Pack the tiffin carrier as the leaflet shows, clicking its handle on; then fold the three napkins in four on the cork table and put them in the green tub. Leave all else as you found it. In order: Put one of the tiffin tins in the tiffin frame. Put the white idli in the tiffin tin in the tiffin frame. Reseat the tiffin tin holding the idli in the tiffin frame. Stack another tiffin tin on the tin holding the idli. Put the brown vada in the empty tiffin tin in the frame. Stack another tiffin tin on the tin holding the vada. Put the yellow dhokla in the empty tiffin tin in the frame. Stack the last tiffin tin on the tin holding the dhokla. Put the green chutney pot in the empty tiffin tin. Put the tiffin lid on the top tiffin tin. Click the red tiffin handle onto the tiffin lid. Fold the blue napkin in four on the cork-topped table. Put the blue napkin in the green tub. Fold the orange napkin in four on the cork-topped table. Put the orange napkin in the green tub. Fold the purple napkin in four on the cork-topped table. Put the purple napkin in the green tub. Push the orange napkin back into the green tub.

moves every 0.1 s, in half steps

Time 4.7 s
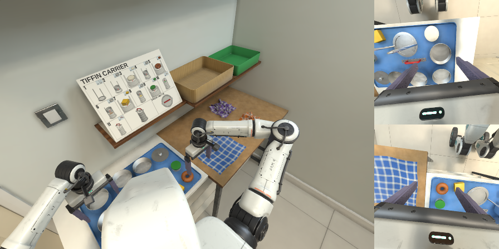C543 R509687376499600500426499432128e581611355 L406678325500600501435500424128e391622252

R502500500 L479500472498492500500 B500500479
L478500470498492500500 B500500480
R496500501 L479500472500492500500 B500500481
R494500501 L479500474500492500500 B500500483
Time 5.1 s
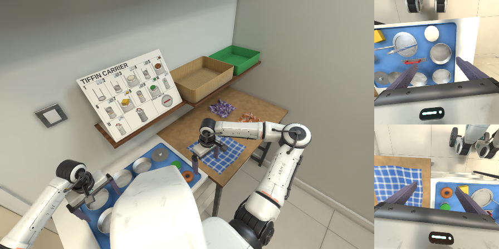C543 R517687376499600500422499437128e587611350 L406678325500600500435500424128e387622253

R494500500 L480500476500492500500 B500500485
R492500500500498500500 L482500476500494498500 B500500488
R490500500 L484500479500494498500 B500500491
R490500500500498500500 L487500483 B500500494
